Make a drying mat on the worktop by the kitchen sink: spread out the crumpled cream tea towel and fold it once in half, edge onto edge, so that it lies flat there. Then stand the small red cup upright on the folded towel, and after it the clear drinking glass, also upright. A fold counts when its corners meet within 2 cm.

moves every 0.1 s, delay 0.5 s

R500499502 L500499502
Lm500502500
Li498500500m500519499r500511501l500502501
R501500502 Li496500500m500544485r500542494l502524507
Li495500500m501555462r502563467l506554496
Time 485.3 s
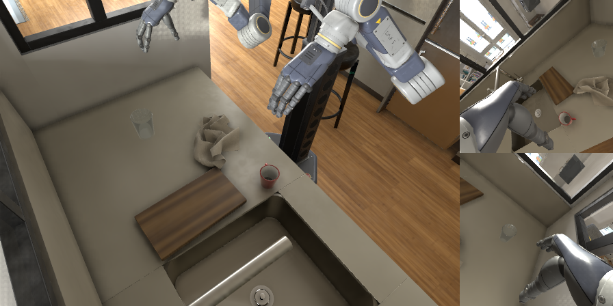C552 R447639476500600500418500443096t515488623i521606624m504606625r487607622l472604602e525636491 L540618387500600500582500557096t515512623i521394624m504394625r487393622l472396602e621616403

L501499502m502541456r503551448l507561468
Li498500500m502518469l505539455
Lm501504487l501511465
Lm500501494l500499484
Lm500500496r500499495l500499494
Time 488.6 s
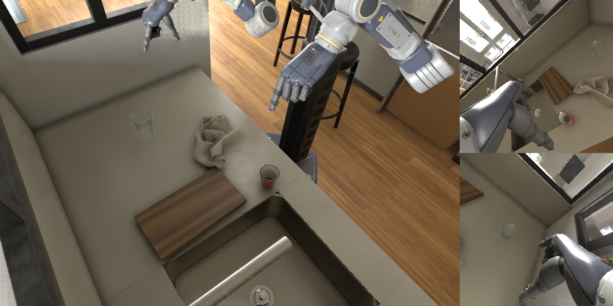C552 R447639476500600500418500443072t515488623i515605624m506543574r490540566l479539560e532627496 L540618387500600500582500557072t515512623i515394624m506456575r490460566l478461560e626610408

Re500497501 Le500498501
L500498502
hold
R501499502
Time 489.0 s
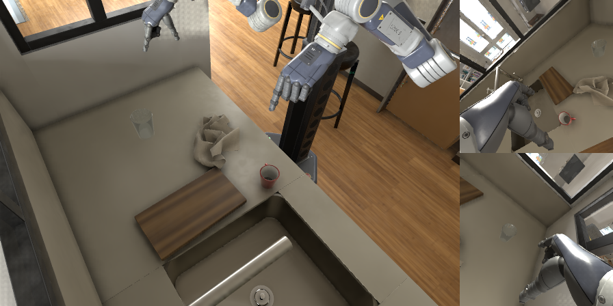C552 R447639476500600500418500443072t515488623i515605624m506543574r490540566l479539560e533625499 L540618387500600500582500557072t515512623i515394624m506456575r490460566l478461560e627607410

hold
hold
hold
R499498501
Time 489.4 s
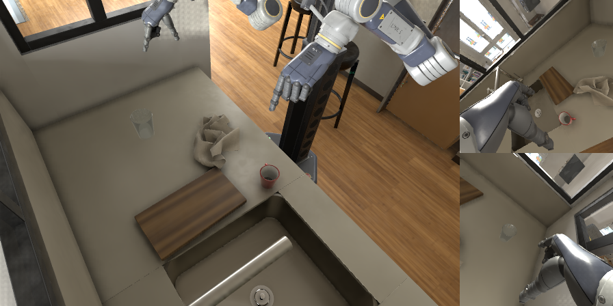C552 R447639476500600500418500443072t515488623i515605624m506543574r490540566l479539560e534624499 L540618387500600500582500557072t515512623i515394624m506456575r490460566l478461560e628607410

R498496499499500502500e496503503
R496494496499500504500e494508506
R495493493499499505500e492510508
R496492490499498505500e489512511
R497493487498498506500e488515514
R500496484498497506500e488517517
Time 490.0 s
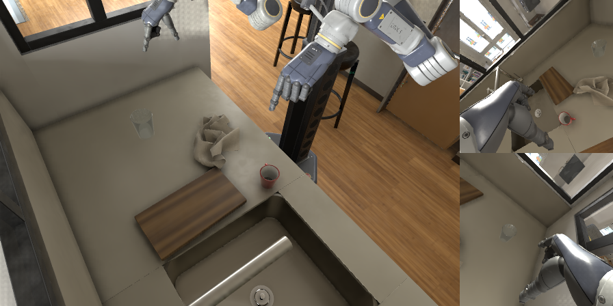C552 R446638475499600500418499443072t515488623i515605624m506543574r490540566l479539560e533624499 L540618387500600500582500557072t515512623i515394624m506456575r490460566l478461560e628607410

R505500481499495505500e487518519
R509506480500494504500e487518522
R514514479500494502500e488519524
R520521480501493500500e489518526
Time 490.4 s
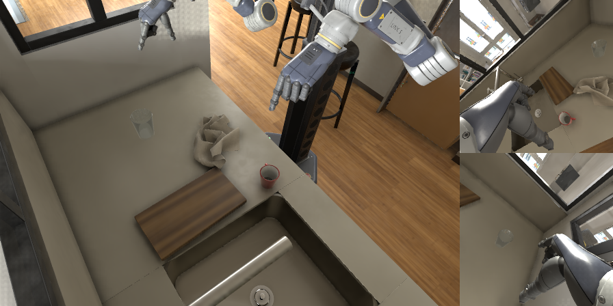C552 R444635470491600498419492442072t515488623i515605624m506543574r490540566l479539560e529630504 L540618387500600500582500557072t515512623i515394624m506456575r490460566l478461560e628607410

R525528482502493498500e491518526
R530534484502493497500e493516526
R533539488502493495500e495515526
R535541492503494493500e496512525
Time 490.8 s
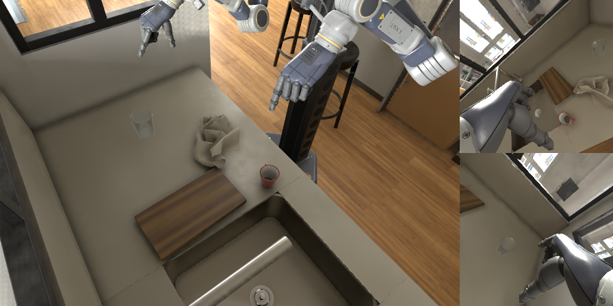C552 R447638460485599497425487435072t515488623i515606624m506543574r490540566l479539560e524638514 L540618387500600500582500557072t515512623i515394624m506456575r490460566l478461560e628607410

R536541496504494492500e497510522
R535539500504495492500e499508520
R532535503503496493500e500507517
R527529504503497494500e500505514
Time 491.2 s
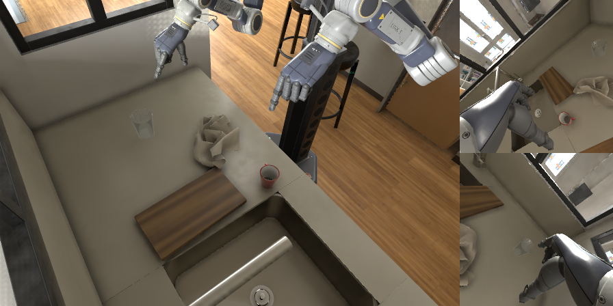C552 R460653453490599500432493427072t515488623i515606624m506543574r490540566l479539560e521646526 L540618387500600500582500557072t515512623i515394624m506456575r490460566l478461560e628607410

R521522504502498495500e500504509
R514513503501499496500e500502505
R507506503
hold
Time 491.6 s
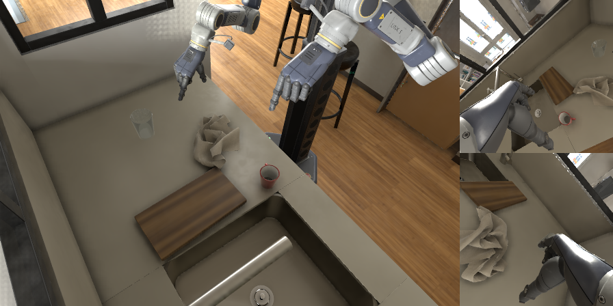C552 R476670452501600506437505422072t515488623i515606624m506543574r490540566l479539560e520650535 L540618387500600500582500557072t515512623i515394624m506456575r490460566l478461560e628607410

hold
hold
hold
hold
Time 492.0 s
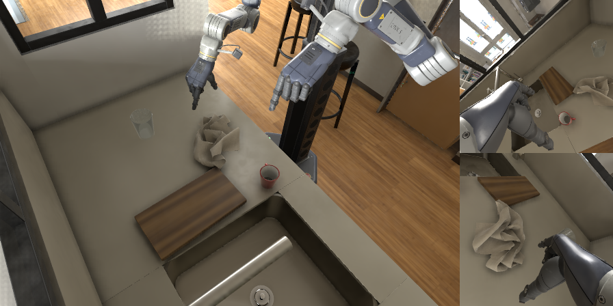C552 R483677453506599508439510421072t515488623i515606624m506543574r490540566l479539560e521651538 L540618387500600500582500557072t515512623i515394624m506456575r490460566l478461560e628607410

R501498502
R501498503
hold
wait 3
L497498502499501501500
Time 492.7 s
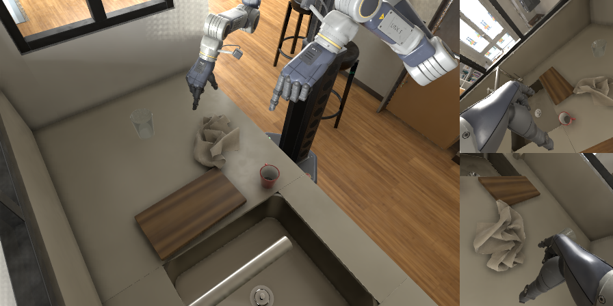C552 R483677453506599508439510421072t515488623i515606624m506543574r490540566l479539560e521651538 L540618387500600500582500557072t515512623i515394624m506456575r490460566l478461560e628607410

L490497503498503503500e490508499
L483495504498504505500e482516499
L476494505497506506500e475520499
L471494506496507508500e469524502
L468496508497507509500e464529506
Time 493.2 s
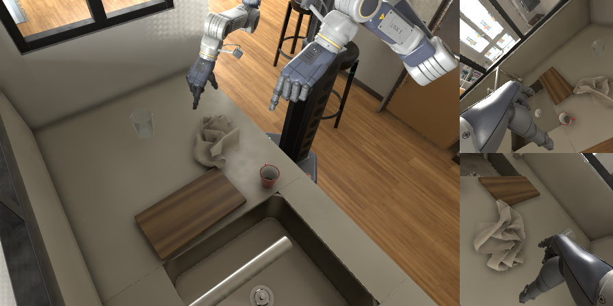C552 R483677453506599508439510421072t515488623i515606624m506543574r490540566l479539560e521651538 L539617387499600499583501556072t515512623i515394624m506456575r490460566l478461560e627607410

L466499509497507509500e460533510
L466503511497507509500e458535516
L467510512499507508500e458536524
L470518514500506506500e459535531
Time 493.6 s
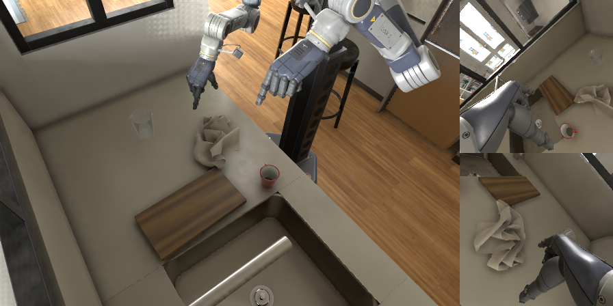C552 R483677453506599508439510421072t515488623i515606624m506543574r490540566l479539560e521651538 L529615389490599496587511549072t515512623i515394624m506456575r490460566l478461560e617616410

L474528516501504503500e463534537
L478537519501504500500e469532542
L484546522502504497500e476529546
L491553524502503494500e484526547
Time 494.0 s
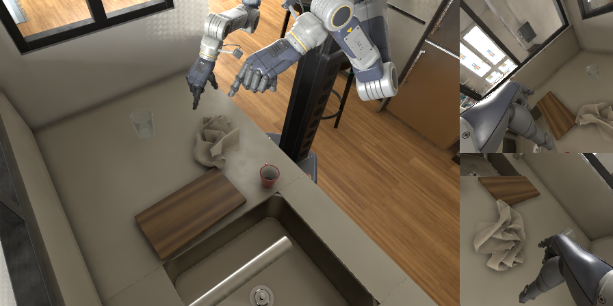C552 R483677453506599508439510421072t515488623i515606624m506543574r490540566l479539560e521651538 L513617392477597495589523539072t515512623i515394624m506456575r490460566l478461560e599630417

L498557525502503491500e491522546
R500499501 L505558526501504489500e497517543
L511557526501504488500e503513539
L515553525500504488500e507510534
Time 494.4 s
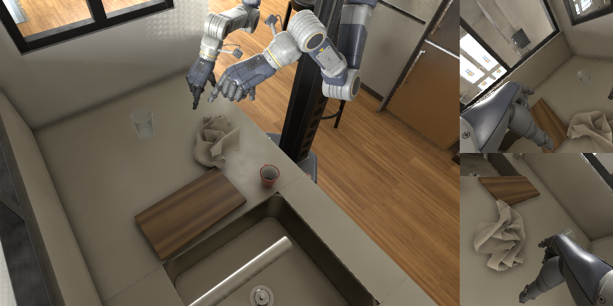C552 R483677453506599508439510421072t515488623i515606624m506543574r490540566l479539560e521651538 L503633400476597500592523533072t515512623i515394624m506456575r490460566l478461560e586645435

L517546522500504488500e509507528
L518537518500504490500e508505521
L516528513499504492500e507504515
L511518509499502494500e505502509
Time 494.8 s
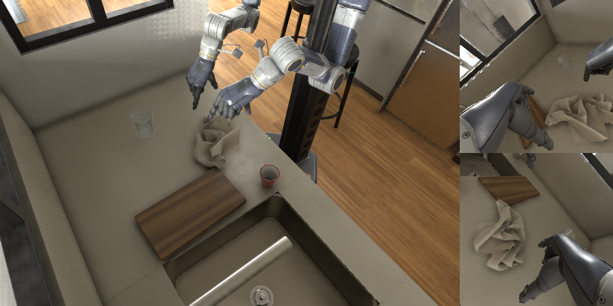C552 R482677453506599508439510421072t515488623i515606624m506543574r490540566l479539560e521651538 L505659411492600503596507528072t515512623i515394624m506456575r490460566l478461560e584653455

L505508505500501497500
L502503502
L501500501
hold
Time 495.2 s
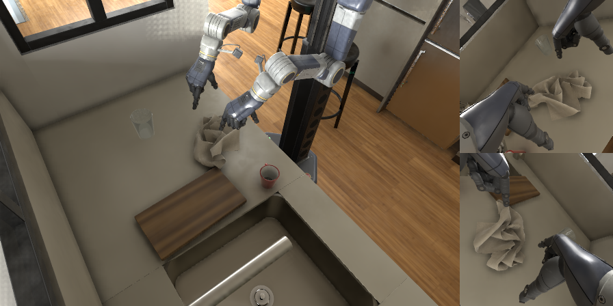C552 R482677453506599508439510421072t515488623i515606624m506543574r490540566l479539560e521651538 L513677418507600503597492522072t515512623i515394624m506456575r490460566l478461560e589656466

hold
hold
hold
L501498502
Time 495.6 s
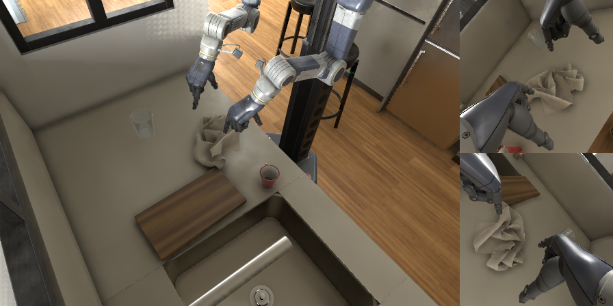C552 R482677453506599508439510421072t515488623i515606624m506543574r490540566l479539560e521651538 L515679420510599503597489521072t515512623i515394624m506456575r490460566l478461560e589656467

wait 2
R501505500t500502501i500498501 L501504502t500498501i500502501
R501512499t500510501i500490501 L501510502t500490502i500510502
R501519498t500512501i500488501 L501517501t500488501i500512501
R501525497501500500500t500513501i500488501 L502522501t500487501i500511500
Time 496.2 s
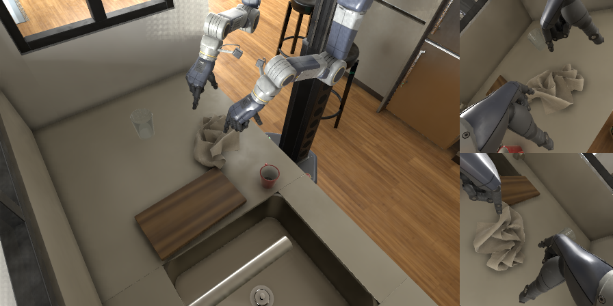C552 R482677453506599508439510421072t515488623i515606624m506543574r490540566l479539560e521651538 L515679420510599503597490522072t515512623i515394624m506456575r490460566l478461560e589656467

R502528496i500488500 L502525501499500500500
R502527496i500487500 L502524501i500509500
R501524497t500503498i500489500 L502521502t500497498i500512500
R501519498t500508499i500495500 L502518502t500493499i500512500
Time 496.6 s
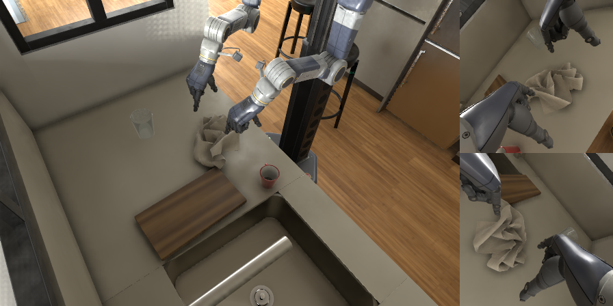C552 R482682452506599508439510421060t515495624i516596625m506543574r490540566l479539560e521651539 L515683420510599503597490522060t515505624i515404627m506456575r490460566l478461560e591656468

R501514500t500510500i500495500 L501513501t500490500i500504500
R501510501t500506500i500499500 L501510501t500489500i500503500
R500506501t500507500i500489499m500500499r500500499l500500499 L501507501i500510499m500500499r500500499l500500499
R500504501t500501500i500499500m500500501l500500499 L500504501t499500500i500502500
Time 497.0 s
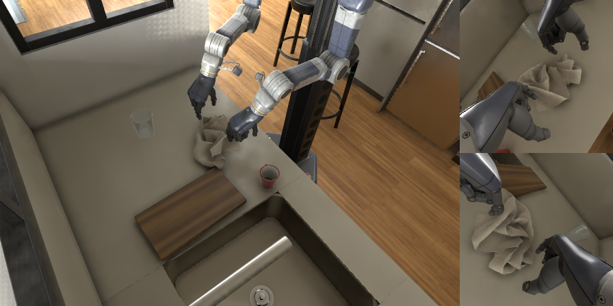C552 R483694450507599509439511421043t515504625i516581625m506543574r490540566l479539560e522652539 L515694420510599502597489522044t515496625i515416626m506456575r490460566l478461560e594656471

Rt500504500m500500501l501500500 L500501501t500496499i500505499
Rm500500501l500500501 Lt500499500i499496500
Ri499504500 Li499496500m500500501r500500501
hold
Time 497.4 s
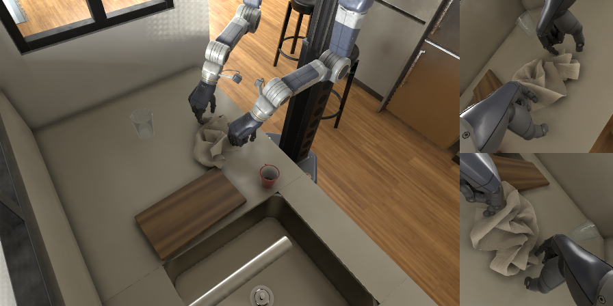C552 R483699450506599509439511421031t515514624i516576625m506543574r490540566l479539560e522652540 L516699420510599502597490522028t515484625i515425625m506456574r490460566l478461560e594656471

hold
hold
hold
R500501502 L501501501
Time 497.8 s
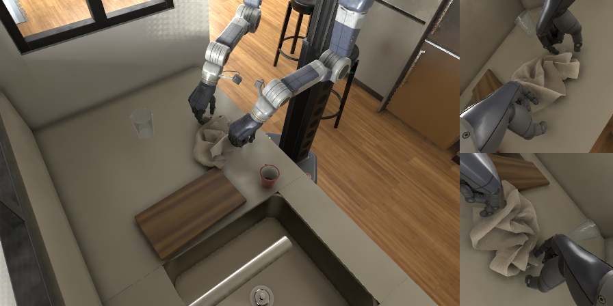C552 R483699450506599509439511421027t515517624i515575625m506543575r490540566l478539560e522652540 L516699420510599502597490522027t515483624i515425625m506457574r490460566l478461559e595656471

R500502504
R497503509i500502501 L502502501
R495503515500501499500 L503502501i500499501
R493503520501503499500 L505502502500499499500
R492504523501503500500 L506503502
R495504525501503500500i499500500 L508503502500498499500
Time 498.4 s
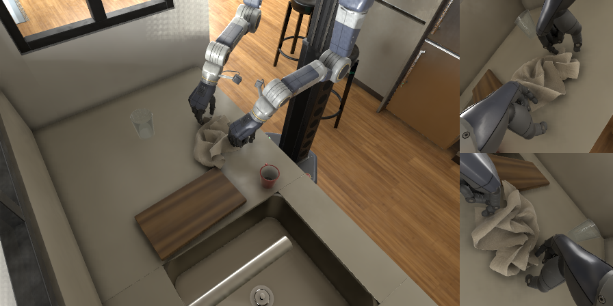C552 R483699450506599508439510421028t515517624i515577625m506543575r490540566l478539560e523652540 L516699420510599502597490522028t515483625i515424625m506457575r490460566l478461559e595656471

R498503526501503499500 L511503503i501503500
R504503527502503499500i499499500 L515503505501497499500
R510503528502503499500 L518503507501496499500i501504499
R514503529501503499500 L520503508500496499500
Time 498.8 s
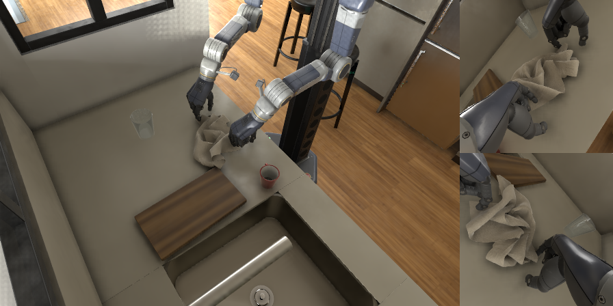C552 R480699457506600507437509423028t515517624i515578626m506543575r490540566l478539560e525653545 L516699420509600501597491522029t515483625i515421626m506457575r490460566l478461559e595656472

R516503528501503499500i501498500 L521503508500496498500
R518503526502503499500i501497499 L521502508501496498500i500502500
R520503524502503499500 L521502508501496499500
R522503522 L521502507500496499500
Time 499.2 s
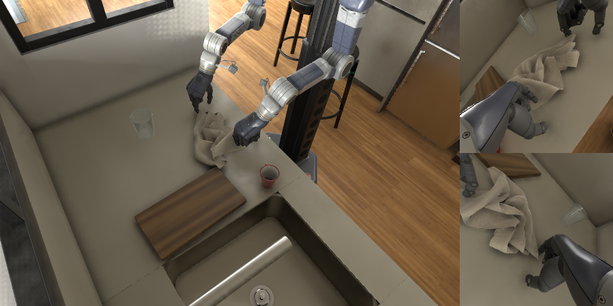C552 R481699467507600507434510425029t515517624i514578626m506543575r490540566l478539560e530656553 L522699422509600502596491527028t515483625i515422626m506457575r490460566l478461559e599656476

R522502520501502500500i500499500 L521502507500496499500
R518502515 L517502506
R512502510 L512502505501498499500
R506502506i500499501 L507502503
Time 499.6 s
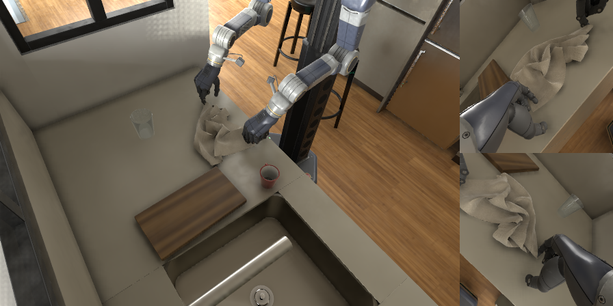C552 R488699478507599507431510429027t515517624i515576625m506543575r490540566l478539560e538656562 L530699425509600503594490532027t515483625i515424625m506457575r490460566l478461559e606656482

R503502503
Li500500501
hold
hold
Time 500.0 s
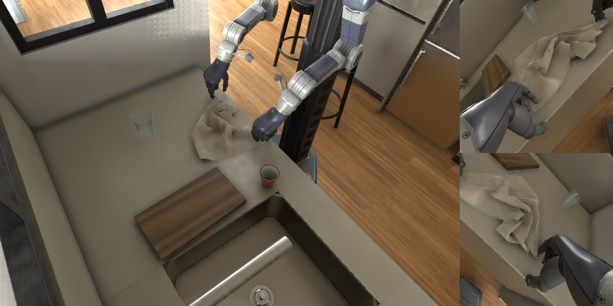C552 R495699484507600507429510430027t515517624i515576625m506543575r490540566l478539560e543656569 L537699427509600503593490536027t515483625i515425625m506457575r490460566l478461559e610654487

Ri501500500 L502499502500501499500i499499500
R501503502501498499500 L501494504500503499500
R500503503501495499500 L496486511500506500500
R499502505501492499500 L490480521500510500500
R499502506501489499500i500501500 L483480532500514500500
